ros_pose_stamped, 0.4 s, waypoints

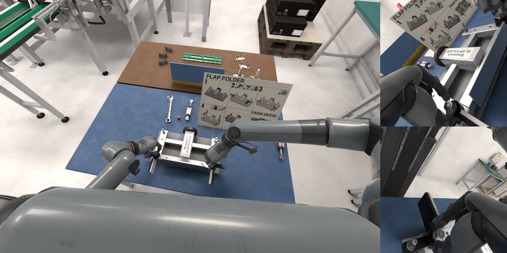R 328 -91 90, -3 4 -100, -60 80 6, 11, tips 17 27 124, 25 66 125, 6 44 75, -13 40 67. L 360 194 88, 4 -4 -100, -79 61 -5, 11, tips 17 -27 123, 25 -66 124, 6 -44 75, -13 -40 66. Base. Head 4 60. Camera 117 5 777, 50 3 -87, 7 -100 0
right_pose: {position: {x: 0.3276, y: -0.0908, z: 0.0899}, orientation: {x: 0.319, y: -0.947, z: -0.026, w: 0.008}}
right_gripper: {position: 0.0114}
right_thumb: {thumb_x: 0.0167, thumb_y: 0.0269, thumb_z: 0.1237}
right_index: {index_x: 0.0252, index_y: 0.0656, index_z: 0.1251}
right_middle: {middle_x: 0.0056, middle_y: 0.0440, middle_z: 0.0751}
right_ring: {ring_x: -0.0131, ring_y: 0.0403, ring_z: 0.0666}
left_pose: {position: {x: 0.3604, y: 0.1940, z: 0.0885}, orientation: {x: -0.441, y: 0.897, z: -0.025, w: 0.010}}
left_gripper: {position: 0.0109}
left_thumb: {thumb_x: 0.0165, thumb_y: -0.0272, thumb_z: 0.1234}
left_index: {index_x: 0.0252, index_y: -0.0655, index_z: 0.1245}
left_middle: {middle_x: 0.0056, middle_y: -0.0437, middle_z: 0.0747}
left_ring: {ring_x: -0.0131, ring_y: -0.0401, ring_z: 0.0664}
base: {forward: 0.0000, left: 0.0000, turn_left: 0.000}
head: {pan: 0.069, tilt: 1.048}

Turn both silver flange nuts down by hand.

right_pose: {position: {x: 0.3299, y: -0.0884, z: 0.0898}, orientation: {x: 0.319, y: -0.947, z: -0.026, w: 0.008}}
right_gripper: {position: 0.0099}
right_thumb: {thumb_x: 0.0167, thumb_y: 0.0285, thumb_z: 0.1237}
right_index: {index_x: 0.0252, index_y: 0.0635, index_z: 0.1251}
right_middle: {middle_x: 0.0056, middle_y: 0.0435, middle_z: 0.0745}
right_ring: {ring_x: -0.0133, ring_y: 0.0403, ring_z: 0.0667}
left_pose: {position: {x: 0.3596, y: 0.1920, z: 0.0893}, orientation: {x: -0.441, y: 0.897, z: -0.025, w: 0.010}}
left_gripper: {position: 0.0102}
left_thumb: {thumb_x: 0.0165, thumb_y: -0.0273, thumb_z: 0.1234}
left_index: {index_x: 0.0251, index_y: -0.0650, index_z: 0.1245}
left_middle: {middle_x: 0.0056, middle_y: -0.0437, middle_z: 0.0748}
left_ring: {ring_x: -0.0132, ring_y: -0.0401, ring_z: 0.0665}
head: {pan: 0.080, tilt: 1.043}
